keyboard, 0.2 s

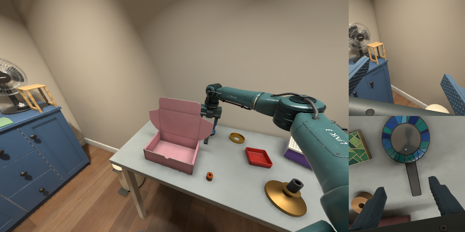R 188 392 541, -1 100 1, 94 1 -33, 65. L -515 41 167, -31 9 95, 92 29 28, 110. Base. Head -14 31. Camera 479, 0 52 86, 100 0 0

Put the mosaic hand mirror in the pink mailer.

R> f27 x17
